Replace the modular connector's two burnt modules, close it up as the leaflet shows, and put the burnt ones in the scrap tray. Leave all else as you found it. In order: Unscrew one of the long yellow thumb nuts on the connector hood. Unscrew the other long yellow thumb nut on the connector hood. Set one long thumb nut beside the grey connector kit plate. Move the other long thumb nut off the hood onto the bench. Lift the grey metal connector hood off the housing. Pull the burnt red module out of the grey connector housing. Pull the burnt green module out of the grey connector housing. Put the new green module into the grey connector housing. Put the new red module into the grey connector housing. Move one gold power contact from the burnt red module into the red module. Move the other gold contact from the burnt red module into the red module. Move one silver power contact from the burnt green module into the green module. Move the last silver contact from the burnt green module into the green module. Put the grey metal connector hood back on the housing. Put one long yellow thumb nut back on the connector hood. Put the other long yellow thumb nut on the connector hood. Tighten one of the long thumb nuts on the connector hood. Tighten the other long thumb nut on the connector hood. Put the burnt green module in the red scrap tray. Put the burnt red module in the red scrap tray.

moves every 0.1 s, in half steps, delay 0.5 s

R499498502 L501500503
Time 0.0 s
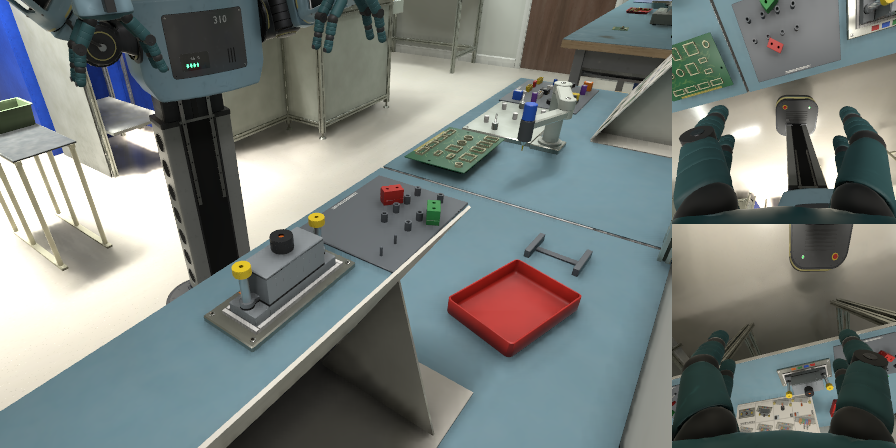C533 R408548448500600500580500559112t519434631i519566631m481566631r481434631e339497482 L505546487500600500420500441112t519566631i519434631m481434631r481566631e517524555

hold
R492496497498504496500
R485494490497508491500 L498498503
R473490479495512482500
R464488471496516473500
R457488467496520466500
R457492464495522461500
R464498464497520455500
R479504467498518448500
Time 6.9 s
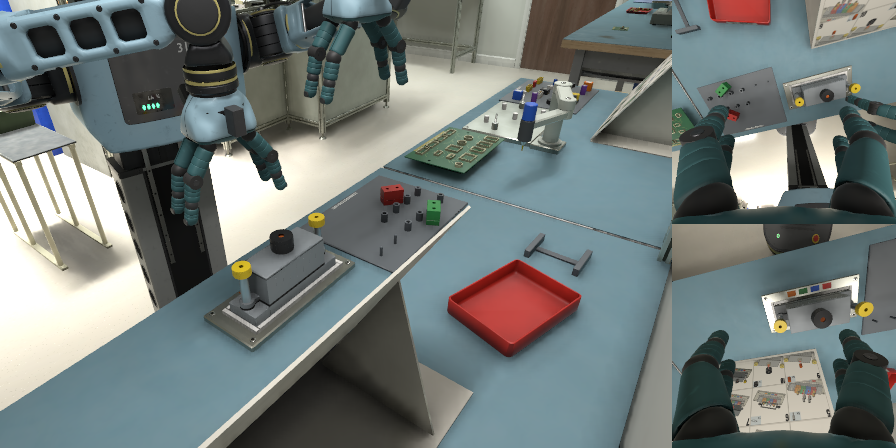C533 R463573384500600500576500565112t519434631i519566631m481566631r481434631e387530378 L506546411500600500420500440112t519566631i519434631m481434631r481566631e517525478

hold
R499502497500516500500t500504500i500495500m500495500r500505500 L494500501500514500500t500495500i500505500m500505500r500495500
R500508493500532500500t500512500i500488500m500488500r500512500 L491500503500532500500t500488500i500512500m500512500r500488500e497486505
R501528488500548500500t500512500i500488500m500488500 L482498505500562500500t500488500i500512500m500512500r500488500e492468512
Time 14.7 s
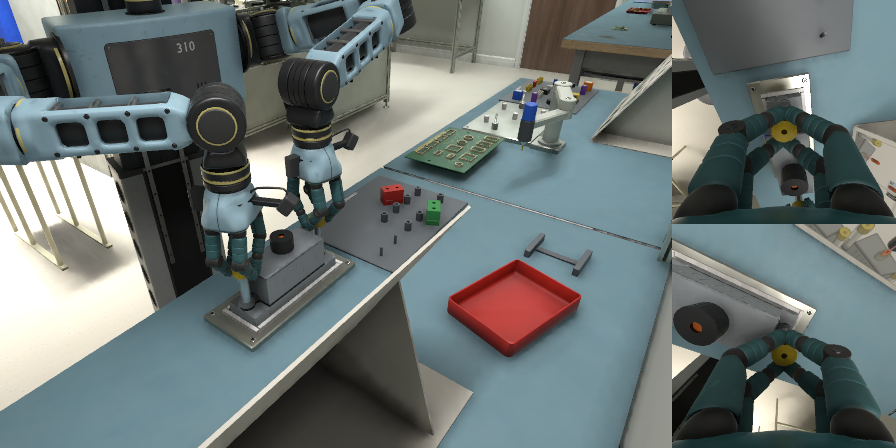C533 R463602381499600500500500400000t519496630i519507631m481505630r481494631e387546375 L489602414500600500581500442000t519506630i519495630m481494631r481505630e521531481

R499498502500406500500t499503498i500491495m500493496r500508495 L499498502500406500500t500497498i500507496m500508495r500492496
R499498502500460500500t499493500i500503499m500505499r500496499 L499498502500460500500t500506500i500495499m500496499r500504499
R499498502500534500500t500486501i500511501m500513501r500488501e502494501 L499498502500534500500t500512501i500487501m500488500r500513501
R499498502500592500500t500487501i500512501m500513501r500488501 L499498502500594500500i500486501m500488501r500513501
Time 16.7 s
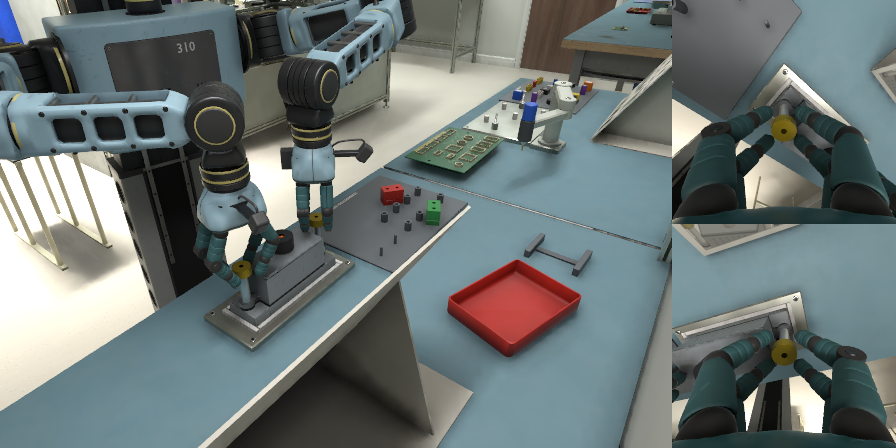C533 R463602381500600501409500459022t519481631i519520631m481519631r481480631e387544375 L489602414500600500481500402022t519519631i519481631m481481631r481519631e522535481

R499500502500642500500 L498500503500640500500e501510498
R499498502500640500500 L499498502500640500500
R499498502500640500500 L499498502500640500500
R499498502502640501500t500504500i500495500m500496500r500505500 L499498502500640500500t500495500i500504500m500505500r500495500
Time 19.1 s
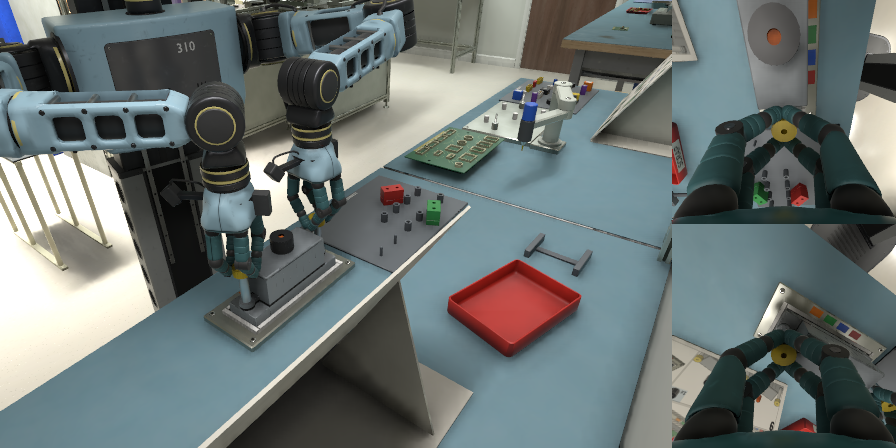C533 R463602381500600500493500600000t519494630i519506631m481507630r481494631e387544375 L489602414500600500414500552000t519504631i519492631m481495631r481506631e523538481

R499498502500360500500e502498501 L499498502500360500500i500509496e497490498
R499498502500358500500 L499498502500360500500
R499498502500358500500r500509495 L499498502500360500500
R499498502500358500500t500505498 L499498502500358500500e493486493
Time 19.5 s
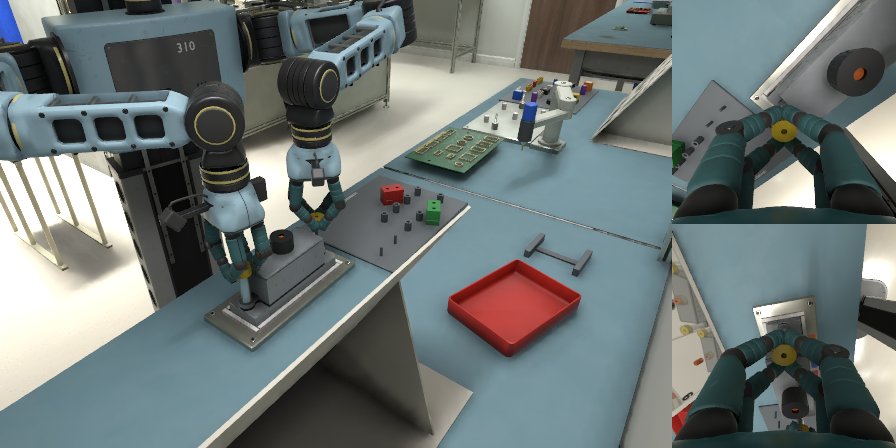C533 R463602381500600500418500558000t519494630i519506631m481507630r481494631e387545375 L489602414500600500406500467000t519504631i519492631m481495631r481506631e523536481

R499498502501360498500 L499498502500358500500
R499498502501360498500 L499498502500358500500
R499498502500360500500 L499498502500360500500
R499498502498358499500 L499498502500360500500
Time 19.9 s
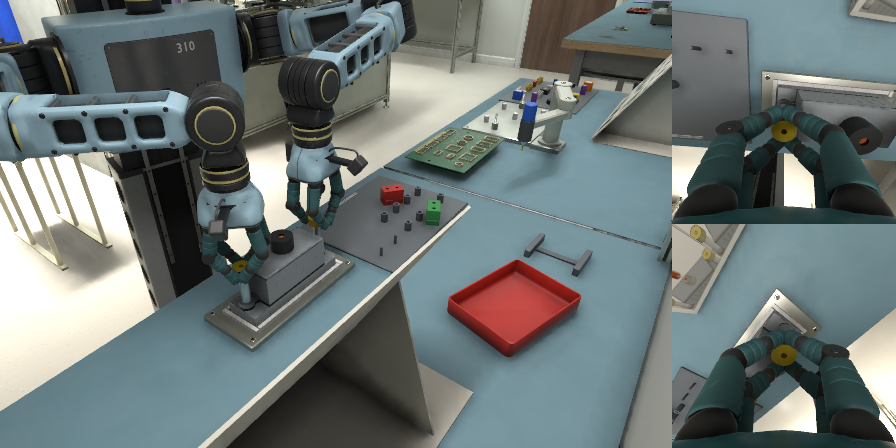C533 R463601381499600500403499474000t519494630i519506631m481507630r481495631e387544375 L489602414500600500465500406000t519504631i519492631m481494631r481506631e522535482

R499498502498358499500m500492496 L499498502500360500500e492482494
R499498502500358500500 L499498502500358500500
R498498503500360500500 L499498502500358500500
R498498503500360500500 L499498502500358500500
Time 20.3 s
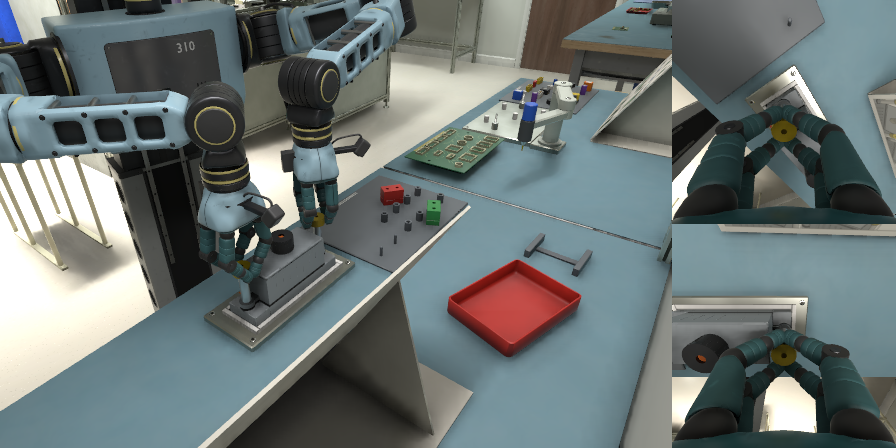C533 R463601381500600501458500409000t519494630i519506631m481507630r481494631e387545375 L489601413500600500550500413000t519504631i519492631m481494631r481506631e522532482

R499498502500360500500 L499498502502360501500
R499498502500366500500i500490495r500509496 L499498502500368500500r500490495e491480496
R498498503500406500500t499501499i500495497m500497498r500504498 L499498502500408500500t499499498i500504498m500505497r500495497
R498498503500460500500t499493500i500505499m500506500r500494500 L499498502500460500500t499508500i500495500m500494499r500505499
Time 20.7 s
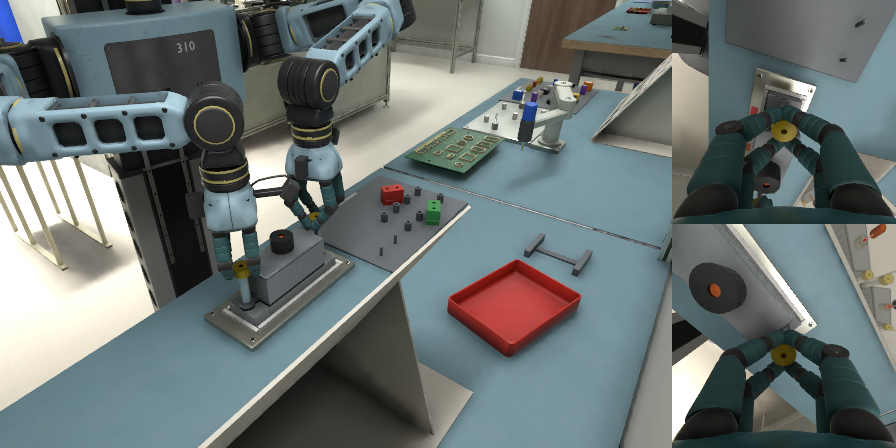C533 R463601381500600500543500410000t519494630i519506631m481507630r481494631e387546375 L489601413500600499599500483000t519504631i519492631m481494631r481506631e521529481

R499498502500534500500t499488501i500512500m500511501r500488501 L499500502500534500500t499514500i500490501m500488500r500512500
R499498502500594500500t500488501i500513500m500512501r500487501e502492501 L499498502500592500500t500514500i500489500m500488500r500512500
R499500502500628500500r500490500 L498500503500628500500t500510500i500492500m500491500r500510500
R499500502500640500500i500504500m500504500r500495500 L499500502500640500500t500503500i500496500r500504500
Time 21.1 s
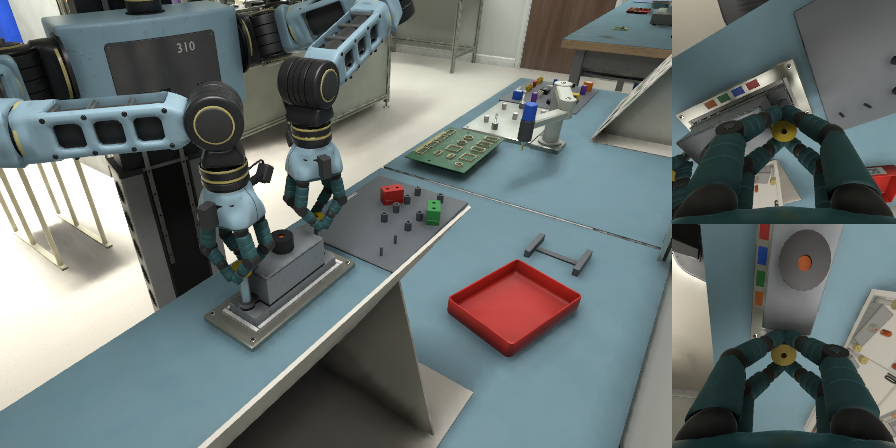C533 R463601381500600500596500472000t519494630i519506631m481507630r481494631e386547375 L489601414500600500579500562000t519504631i519492631m481494631r481506631e519526481

R499498502500640500500m500501500r500499500 L499500502500640500500
R497498501500642500500 L499498502500640500500t500499500
R497498501500640500500 L499498502500640500500
R499498502500640500500 L499498502500642500500e503510499
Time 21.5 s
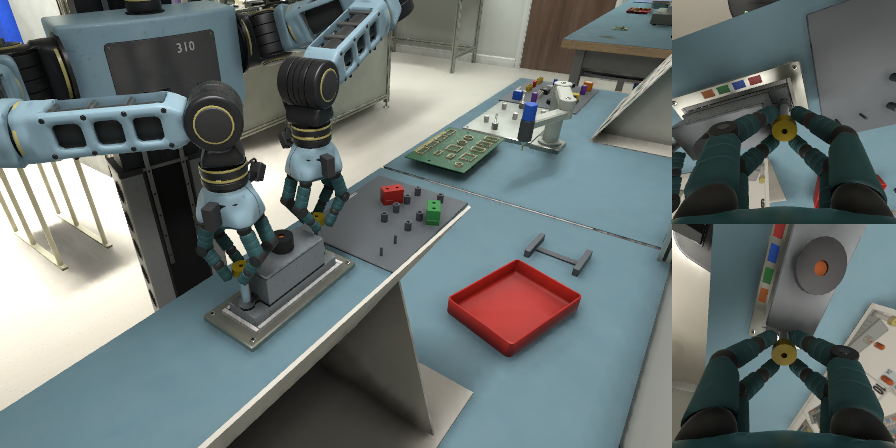C533 R463601381500600500586500449018t518482631i519517631m481517631r481483631e386546375 L489601413500600500591500541019t519518631i519483631m481484631r481517631e520528481

R499498502500640500500 L499500502500642500500
R499500502500642500500 L499500502500642500500
R497500501500642500500e502490501 L498500503500640500500
R499500502500642500500 L499498502498640499500
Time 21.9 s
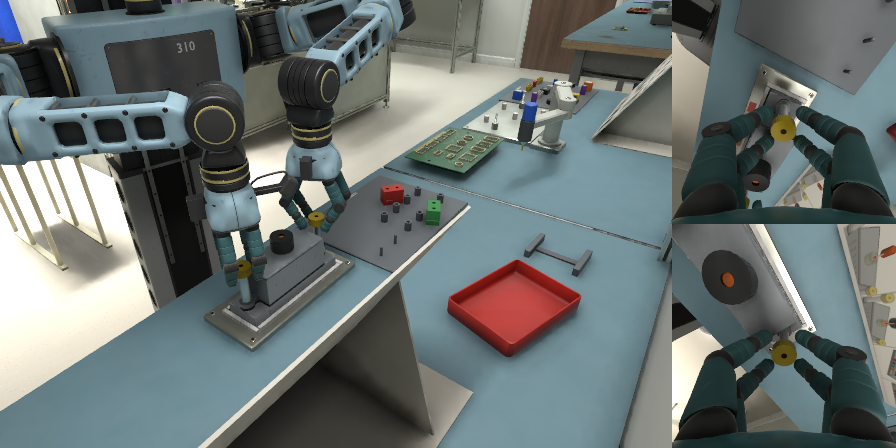C533 R463601381500600500516500401022t519481631i519519631m481519631r481481631e387546375 L489601413500600500590500457023t518520631i519481631m481481631r481519631e521531481

R498498503500640500500 L499498502498640499500
R498498503500640500500 L499498502500640500500e503510499
R499498502500640500500 L498500503500640500500
R499498502500640500500 L499500502500642500500
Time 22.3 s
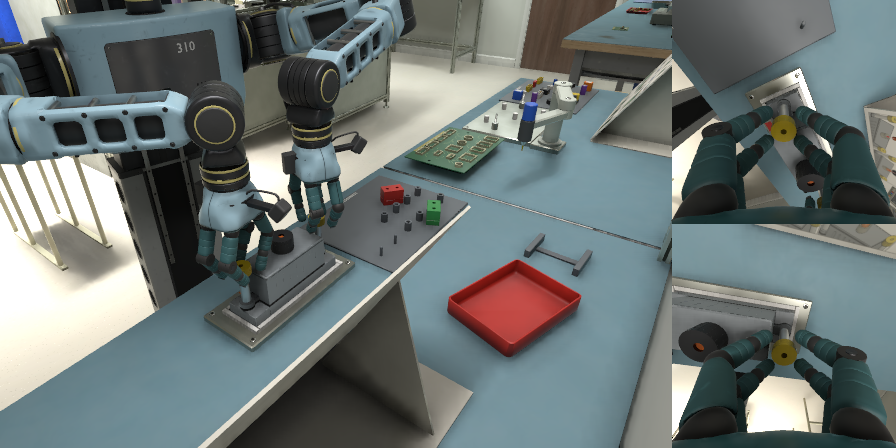C533 R463601381500600500427500432022t519481631i519519631m481519631r481481631e387545375 L489601413500600501513501401023t518519631i519481631m481481631r481519631e522533481

R499500502500640500500 L499500502500642500500
R499500502500642500500 L499498502500640500500e499506497
R499500502500642500500 L499500502500640500500
R499498502500640500500 L497498501500640500500
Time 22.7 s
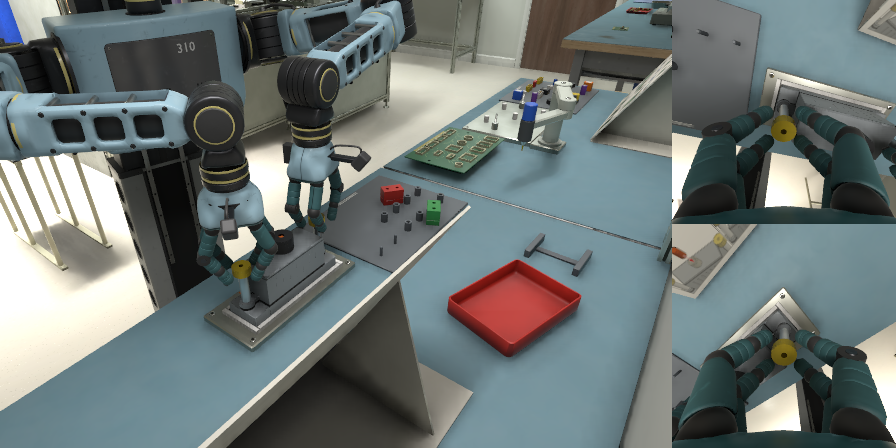C533 R463601381500600500400500502022t519481631i519519631m481519631r481481631e387544375 L489601414500600500441500419023t518519631i519481631m481481631r481519631e523535481

R499498502500640500500 L499498502500642500500
R499498502500640500500t500506500i500495500m500495500r500505500 L499498502500642500500t500495500i500505500m500504500r500496500
R499498502502642501500 L499500502500640500500
R499498502502634501500t500506500m500495500r500505500 L499500502500632500500t500495500i500505500m500504500r500496500e499504497
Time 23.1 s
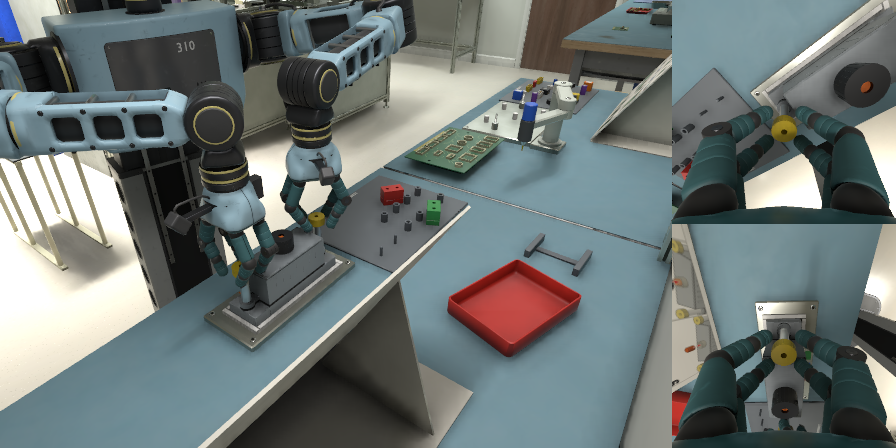C533 R463602381500600500438500578022t519481631i519519631m481519631r481481631e386543375 L489601414500600500400500494023t518519631i519481631m481481631r481519631e523537481

R497500501500592500500t500506500i500495500m500495500r500505500 L499500502500592500500t500495500i500505500m500504500r500496500
R496500502500546500500t500506500i500495500m500495500r500505500 L499500502500546500500t500495500i500505500m500504500r500496500
Rt500506500i500495500m500495500r500505500 L499498502500514500500t500495500i500505500m500504500r500496500
Rt500506500i500495500m500495500r500505500 L499498502t500495500i500505500m500504500r500496500
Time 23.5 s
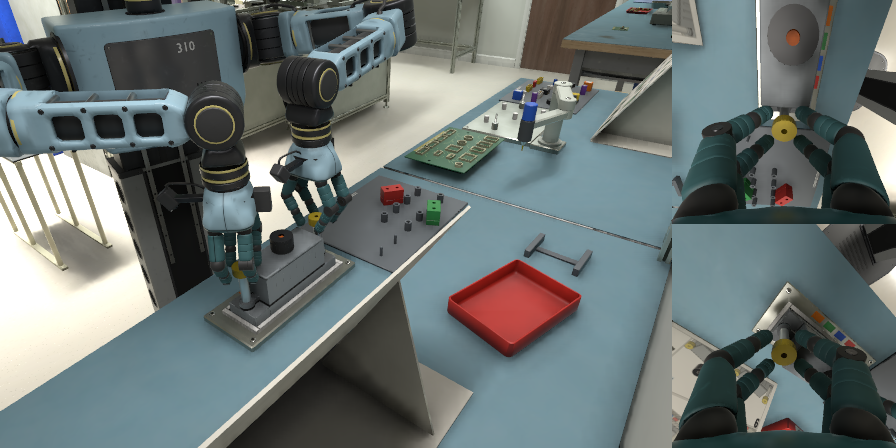C533 R463601381500600500520500598017t519484631i519517631m481517631r481483631e387543375 L489601414500600500432500573018t518517631i519483631m481482631r481517631e523539482

Ri500495500m500495500r500505500 Lt500495500i500505500m500504500r500496500
Ri500495500m500500499r500505499 Lt500495500i500505500m500504500r500496500
Rt500503499i500499500m500497499r500503499 Li500500499m500504500r500496500
R499500502500492500500t500506497i500494497m500492497r500507497 L499500502500492500500i500499499m500505500r500501500
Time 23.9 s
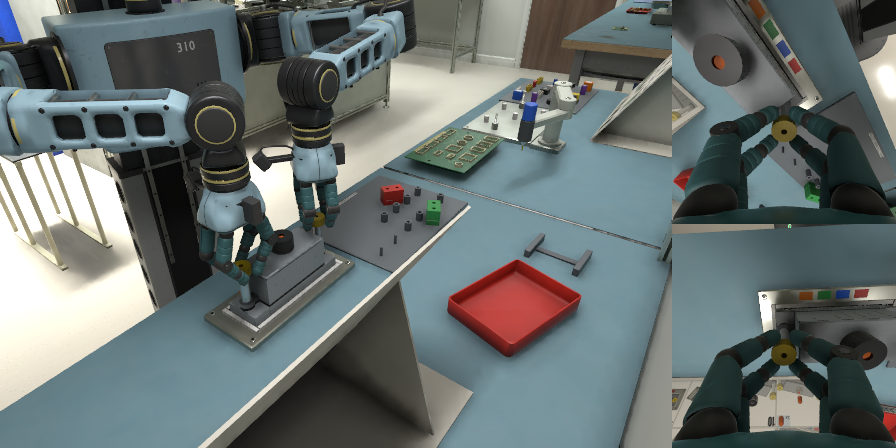C533 R463601381500600500566500575004t519491631i519512631m481511631r481489631e387542375 L489602414500600500477500597006t518511631i519489631m481487631r481513631e523539482

R499498502500452500500t500508496i500490495m500488495r500511495 L499500502500452500500i500505498m500502499r500498499
R499498502500406500500 L499500502500406500500t500494497i500510497m500506497r500493497
R499498502500372500500 L499498502500372500500t500492496i500513495m500509495r500490496
R499498502498362499500t499507497 L499498502500362500500e497490498
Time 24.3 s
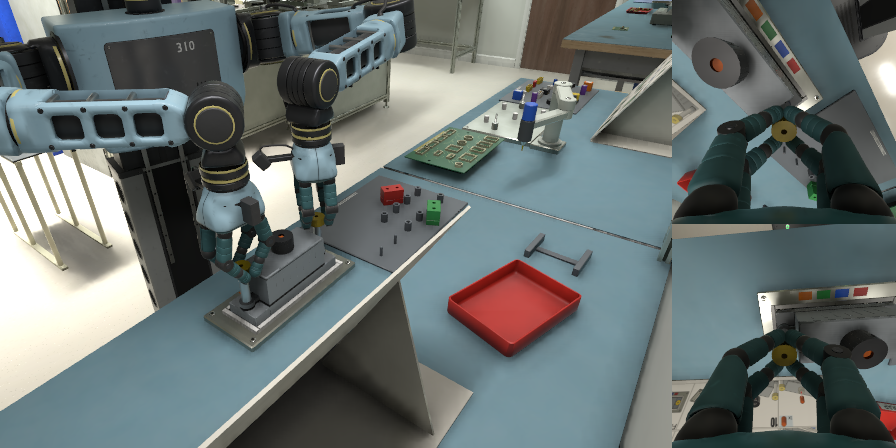C533 R463601381500600500566500575000t519494632i519508632m481510631r481492632e387542375 L489601414500600500477500597000t519506632i519492632m481491631r481509631e523539482

R499498502498360499500e500502500 L499498502500360500500
R499498502500360500500 L499498502500358500500
R499498502500358500500 L499498502500358500500
R498498503500358500500 L499498502498358499500
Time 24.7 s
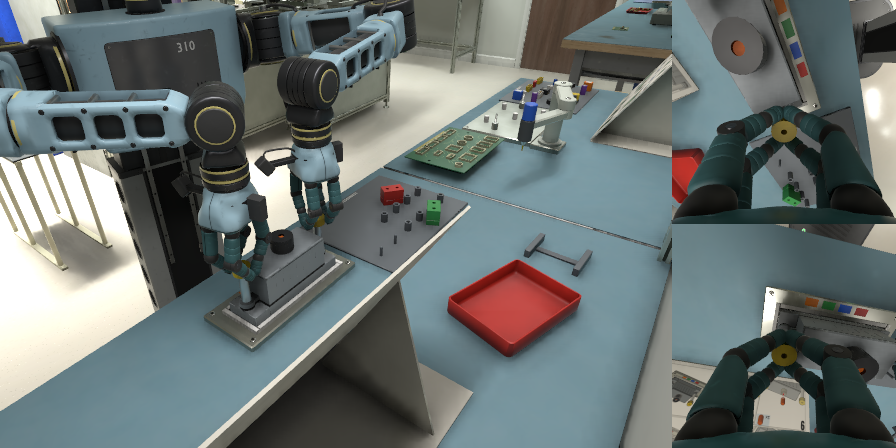C533 R463601381499600500515500599000t519496631i519508631m481507631r481494631e387543375 L489602414500600500428500569000t519505631i519494631m481494630r481506630e523539481

R498498503498358499500 L499498502498360499500
R498498503500360500500 L499498502500360500500
R499498502500360500500 L499498502500360500500e495486497
R499498502500360500500 L497498501500358500500
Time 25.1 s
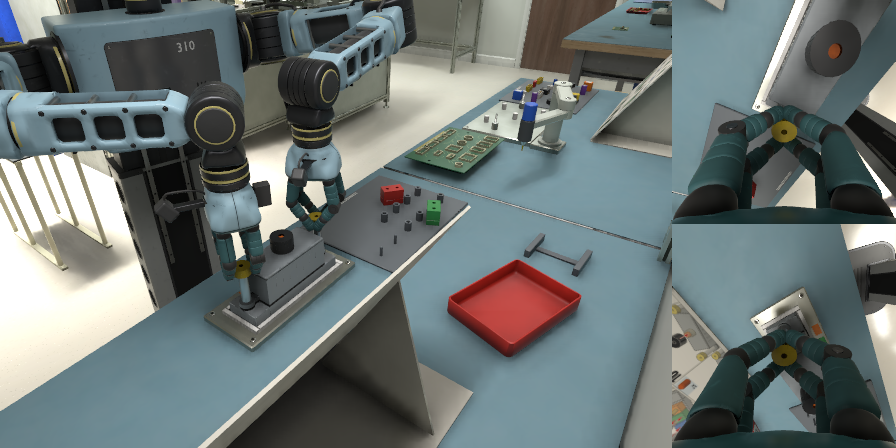C533 R463601381500600500442499582000t519496631i519508631m481507630r481494631e387544375 L489602413500600500400500500000t519505631i519494631m481493630r481506630e523537481

R499498502500358500500 L497498501500358500500
R497498501500358500500e502496501 L499498502500358500500
R499498502500358500500 L499498502500360500500
R499498502501360498500 L499498502500360500500e493484496
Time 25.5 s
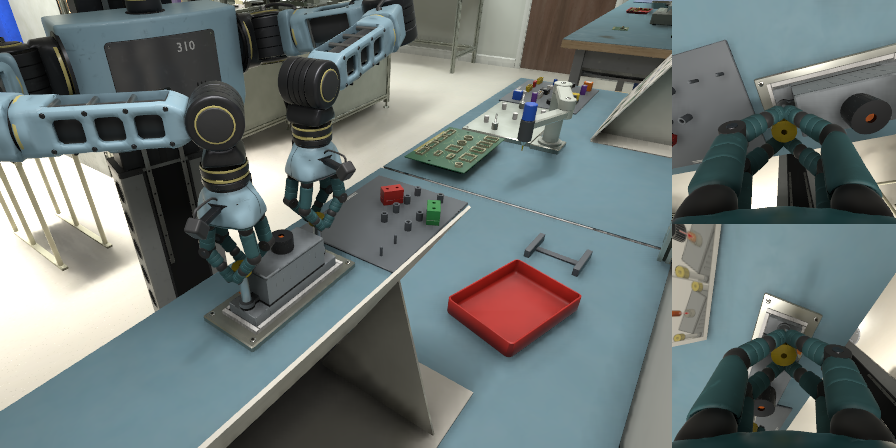C533 R463601381499600500400499508000t519496631i519508631m481507630r481494631e387545375 L489602414500600500436500423000t519505631i519494631m481493630r481506630e523536482

R499498502501360498500 L499498502500360500500
R497498501501360498500 L499498502500358500500
R499498502500358500500 L499498502500358500500
R499498502500358500500 L499498502500358500500
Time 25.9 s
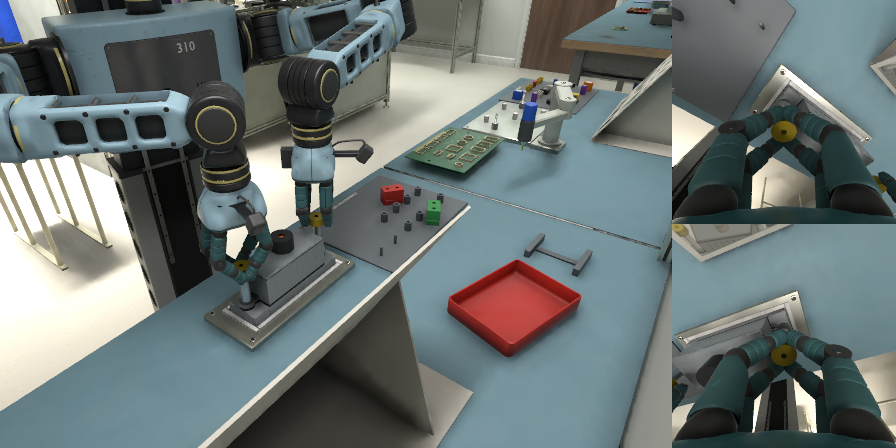C533 R463601381499600500431499428000t519496631i519508631m481506630r481494631e387545375 L489601414500600500519500402000t519505631i519494631m481493630r481506630e522534482

R499498502498358499500 L499498502500360500500e493486496
R497498501498360499500 L499498502500360500500
R499498502500360500500 L499498502500360500500
R499498502500366500500 L499498502500366500500e491482496
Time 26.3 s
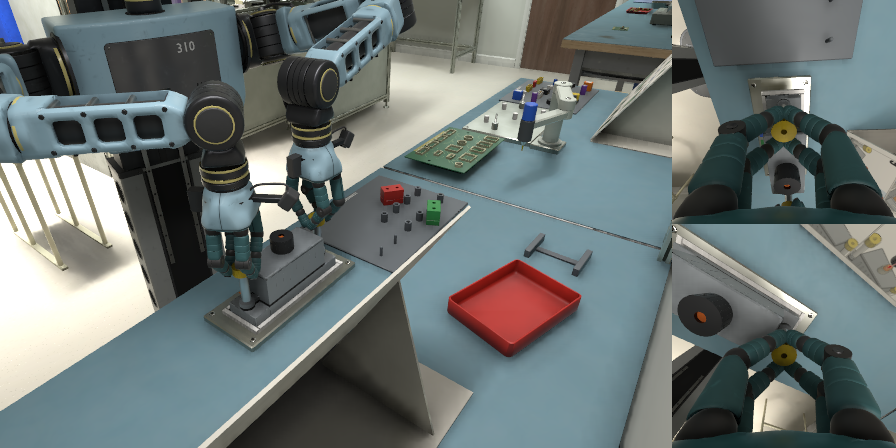C533 R463601381500600500511500401000t519496631i519508631m481506630r481494631e387545375 L489601414500600500587500452000t519505631i519494631m481493630r481506630e521531481

R499498502500406500500t500501498i500495497m500496498r500504497 L499498502499406502500t500498498i500505497m500503498r500498498
R499498502500460500500t500492500i500504499m500506500r500495499 L499498502499460502500t500507499i500495499m500494500r500506500
R499498502499536502500t499486500i500510500m500512501r500488500 L499498502500534500500t499512500i500488500m500489501r500512501
R498498503500594500500t499486501i500511501m500513501r500488501 L499498502500594500500t499512500i500487501m500488501r500513501
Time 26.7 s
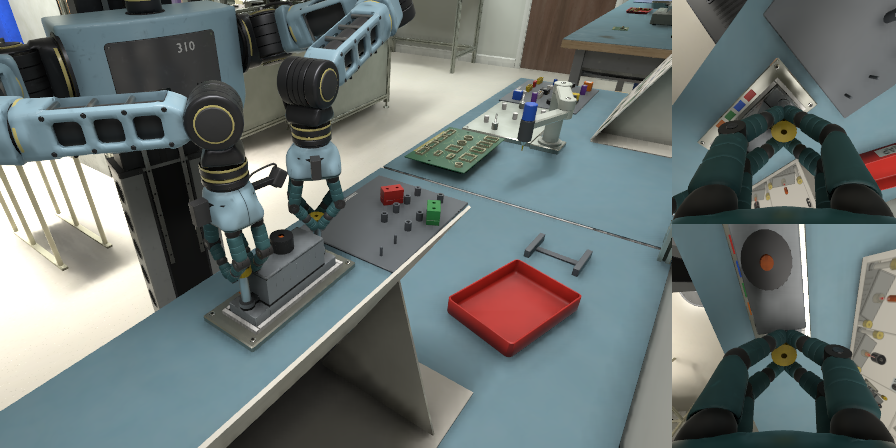C533 R463601381500600500589500454000t519496631i519508631m481506630r481494631e386546375 L489601414501600500589499546000t519505631i519494631m481493630r481506630e520528481

R498500503500628500500 L499498502500628500500i500489501
R499500502500638500500i500504500m500504500r500496500e502494501 L499500502500640500500t500503500i500495500m500496500r500504500
R499500502500640500500t500499500m500501500 L499500502500640500500i500499500m500499500
R497498501500642500500 L499500502500640500500e504514498
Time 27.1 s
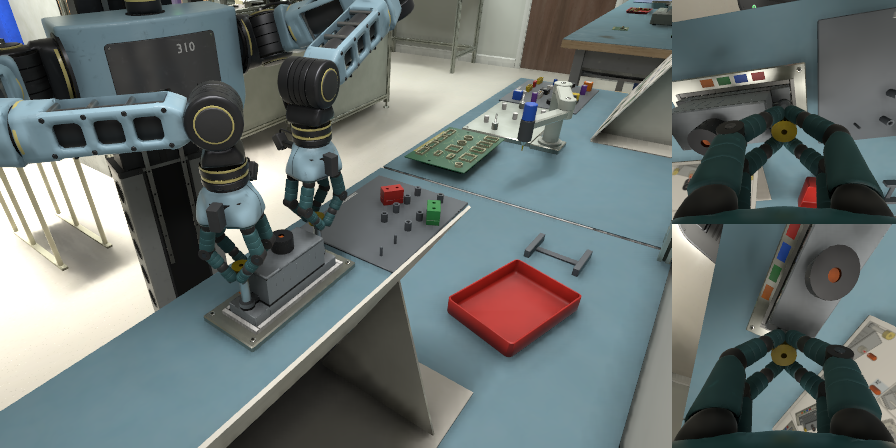C533 R463601381500600500594500467011t519486631i519514631m481514631r481487631e387546375 L489601413500600500581500558011t519514631i519487631m481486631r481513630e520527481

R497498501500642500500 L496498502500640500500
R497498501500640500500 L498498503498642499500
R499498502500640500500 L499500502498642499500
R499498502500640500500 L499500502500640500500
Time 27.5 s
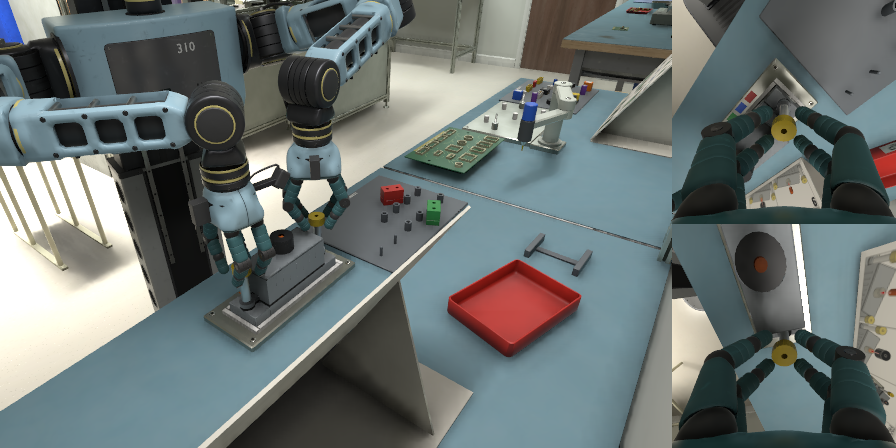C533 R463601381500600500547500412022t518480631i519519631m481519631r481481631e387546375 L489601413500600500599500487023t518519631i519480631m481481631r481519631e521530481

R499500502498642499500 L499498502500640500500e501508498
R499500502498642499500 L499498502500640500500
R498500503500640500500 L499498502498642499500
R498498503500640500500e502494501 L499500502498642499500
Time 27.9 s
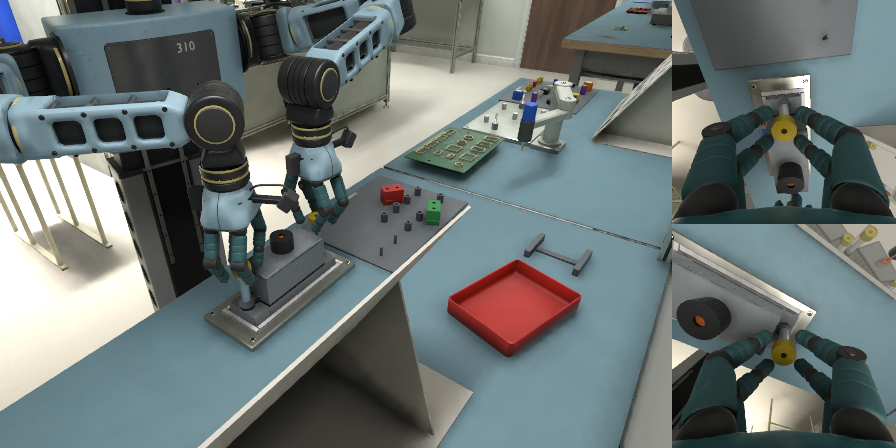C533 R463601381500600500462500407023t518480631i519519631m481519631r481481631e387545375 L489601414500600500554500416022t518519631i519481631m481481631r481519631e522533481

R499498502500640500500 L499500502500640500500
R499498502500642500500 L499500502500640500500
R499498502500642500500 L499498502500640500500
R499498502500640500500 L498498503500642500500e502506501
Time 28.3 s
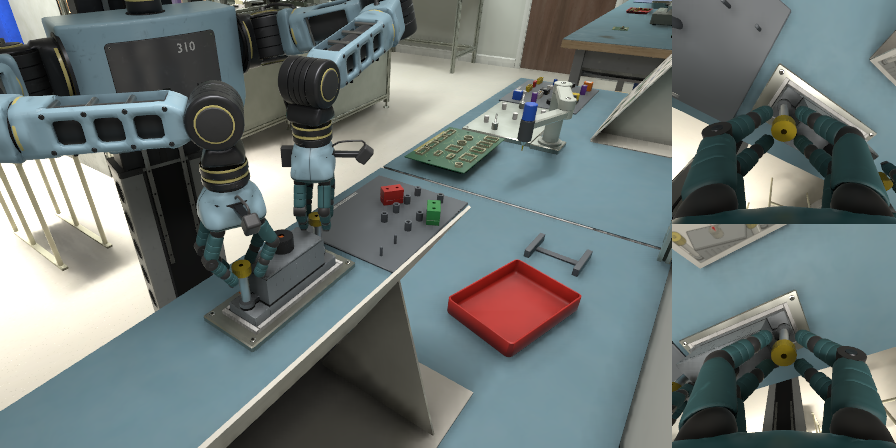C533 R463601381500600500405500470023t518480631i519519631m481519631r481481631e387545375 L489601413500600500470500405022t518519631i519481631m481481631r481519631e522534481

R499498502500640500500 L498500503500640500500
R499500502500640500500e503490502 L499498502500640500500
R497500501500642500500 L499500502500640500500
R497500501500640500500t500506500i500495500m500495500r500505500 L500498500500642500500t500495500i500505500m500505500r500496500
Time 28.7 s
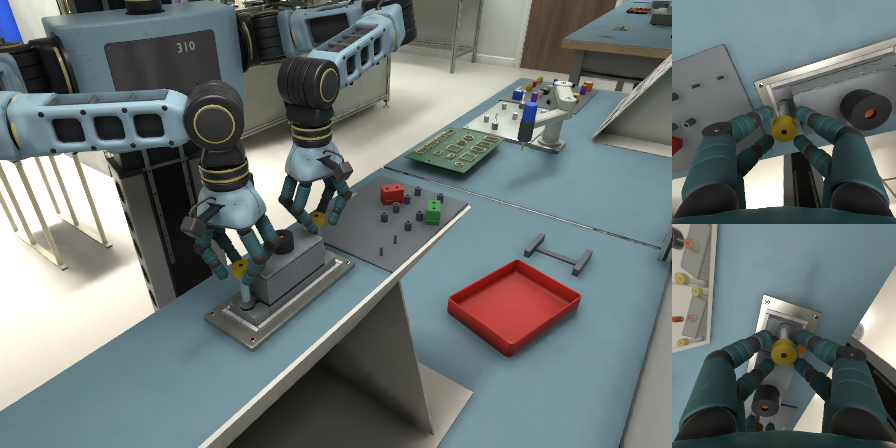C533 R463601381500600500416500554023t518480631i519519631m481519631r481481631e387544375 L489601413500600500407500463022t518519631i519481631m481481631r481519631e523537481

R499498502501640498500 L499500502500642500500e499504497
R499498502501632498500t500506500i500495500m500495500r500505500 L497500501500632500500t500495500i500505500m500505500r500496500
R499498502500594500500t500506500i500495500m500495500r500505500 L499500502500592500500t500495500i500505500m500505500r500496500
Rt500506500i500495500m500495500r500505500 L499498502500546500500t500495500i500505500m500505500r500496500
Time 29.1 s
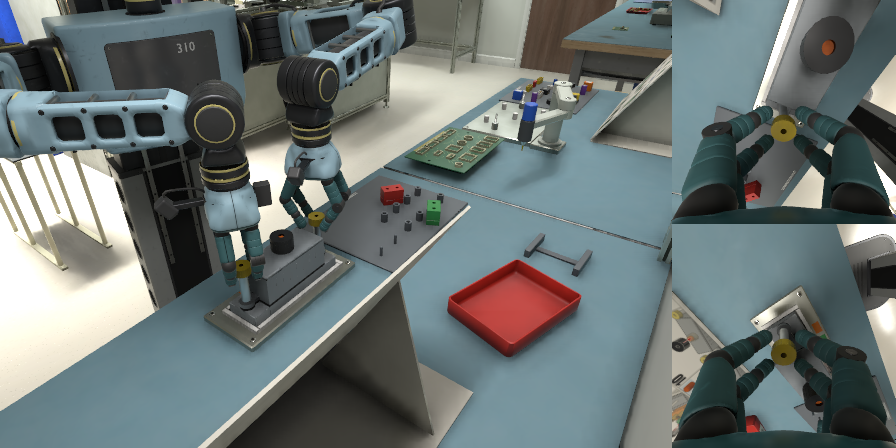C533 R463601381500600500499500600022t518481631i519519631m481519631r481481631e387543375 L489601414500600500418500557022t518519631i519481631m481481631r481519631e523538482

R499498502500514500500t500506500i500495500m500495500r500505500 L499498502t500495500i500505500m500505500r500496500
Rt500506500i500495500m500495500r500505500 Lt500495500i500505500m500505500r500496500
Ri500495500m500495500r500505500 L499498502500500500500t500499500i500505500m500505500r500496500
Ri500495500m500495500r500505500 Lt500501500i500505500m500501500r500496501
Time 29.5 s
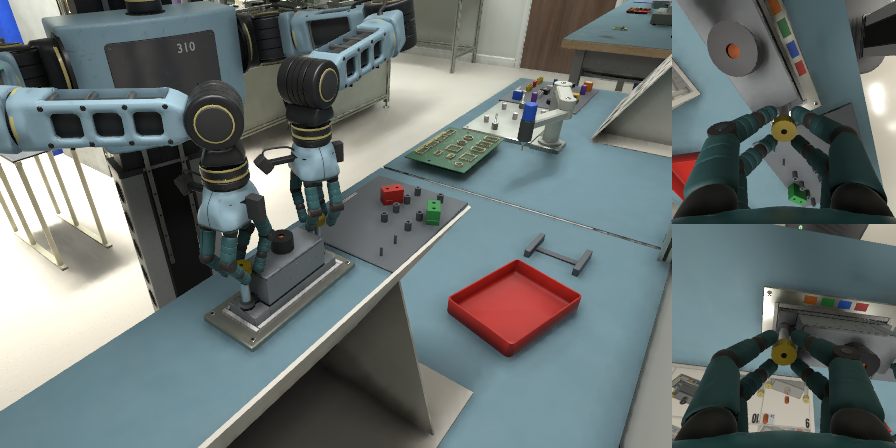C533 R463601381500600500562500579010t518488631i519514631m481514631r481486631e387542375 L489601413500600500472500596010t518513631i519487631m481486631r481515631e523539482

R499500502t500504498i500497499m500497499r500503499 L499500502r500496501
Rt500507496i500493496m500492496r500507496 Lr500495500
Rt500506497m500493496r500506496 Lt500497499i500504498m500505498r500497498
Ri500494497 Lt500493498i500509496m500510496r500492496
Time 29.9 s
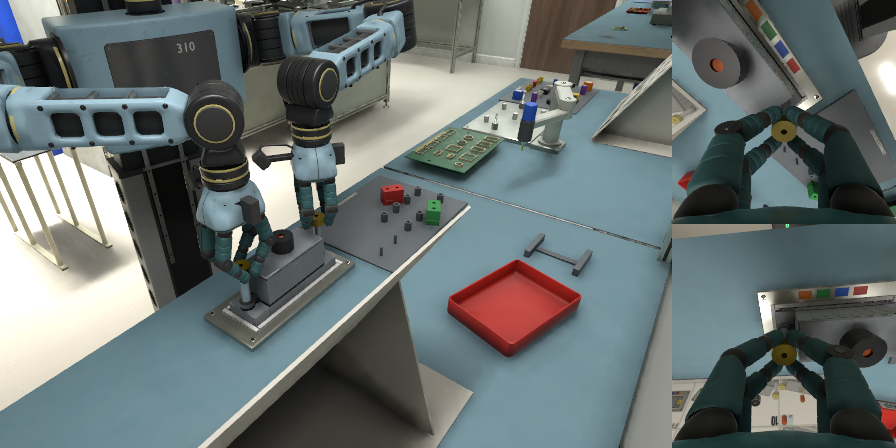C533 R463601381500600500567500574000t518493632i519509631m481509632r481492631e387542375 L489601413500600500478500597000t518508631i519492631m481491632r481510631e523539482

Rt500506498i500493497 L498500503t500495498i500508496m500509497r500494496
Rr500506498 L498500503t500495498r500494497
hold
Lr500494497
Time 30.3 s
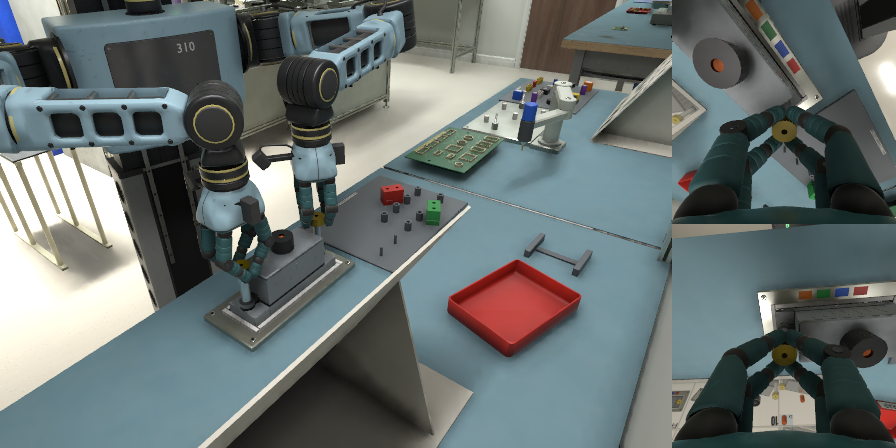C533 R463601381500600500567500575000t519495631i519508631m481507631r481493630e387542375 L489601413500600500478500597000t519508631i519495631m481493631r481507631e523539482

Lt500495498i500509496m500509496r500493497
Lt500494498i500510496m500510496r500492497
R498498503500474500500 L498500503500474500500i500510495m500510495r500491496
R498498503500428500500 L498500503500428500500
R499498502500386500500 L498498503500386500500t500494497
R499498502500366500500i500492497m500493497r500507497 L499498502500366500500
R498498503500360500500t499506497i500491496m500492496r500508496 L499498502500360500500e498492499
R498498503500360500500i500489496m500491496r500509496 L499498502500360500500
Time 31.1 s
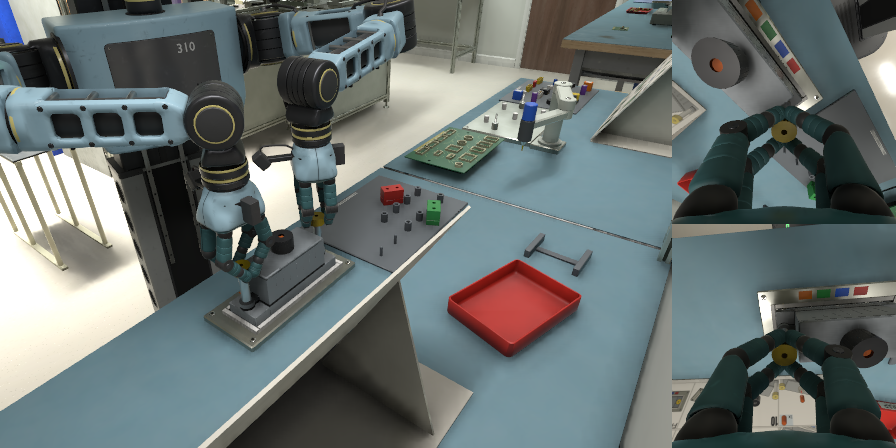C533 R463601381500600500564500577000t519495631i519508631m481507631r481493631e387542375 L489601414500600500474500597000t519507631i519495631m481494631r481507631e523539482

R498498503500360500500 L499498502500358500500m500507497
R498498503498358499500 L499498502498358499500
R499498502498358499500 L498498503498358499500i500510496e497488498
R499498502498358499500 L499498502500360500500
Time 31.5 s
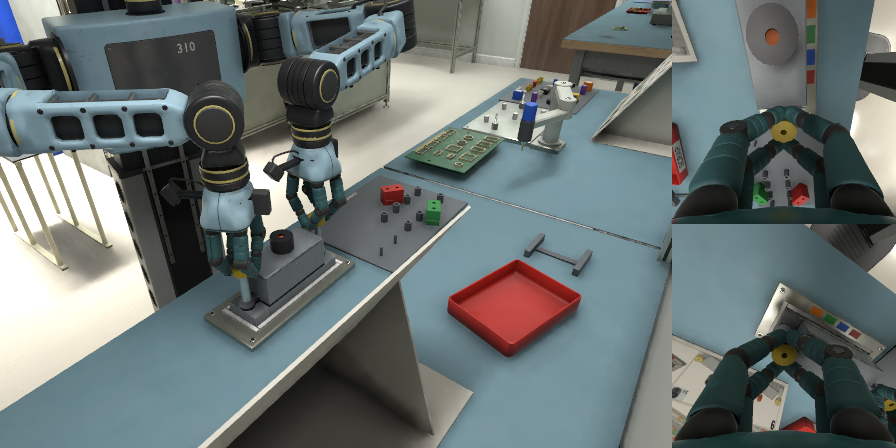C533 R463601381500600500482500598000t519496631i519508631m481506630r481493631e387543375 L489602414500600500410500543000t519507631i519495631m481496630r481504629e523539482

R499498502500360500500i500490495 L499498502500360500500
R499498502500360500500 L499498502500360500500
R499498502500360500500 L499498502500358500500e495486497
R498498503500358500500 L499498502500358500500
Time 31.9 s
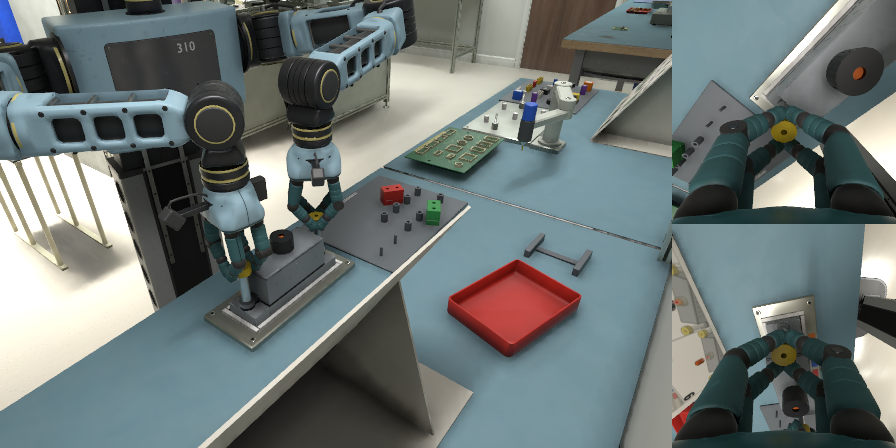C533 R463601381500600500413500549000t519496631i519508631m481505630r481493631e387544375 L489601414500600500409500457000t519507631i519495631m481497630r481504629e523537482

R496498502500358500500 L499498502500358500500
R497498501500358500500e500500500 L499498502500360500500
R499498502498360499500 L499498502500360500500
R499498502498360499500 L498498503500360500500
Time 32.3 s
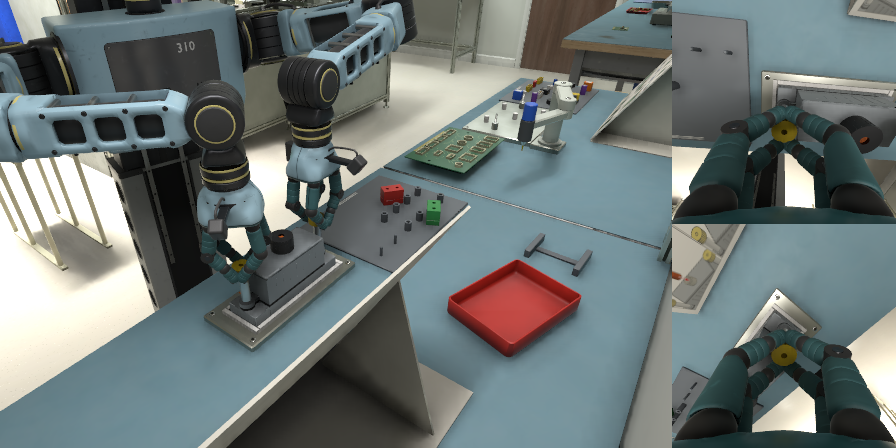C533 R463601381500600500406500465000t519496631i519508631m481505630r481493631e387545375 L489601414500600500475500403000t519507631i519496631m481497630r481504629e523535482

R499498502500360500500 L499498502500358500500
R499498502500358500500 L499498502500358500500e492484497
R499498502500358500500 L499498502500358500500
R499498502500358500500 L498498503500360500500
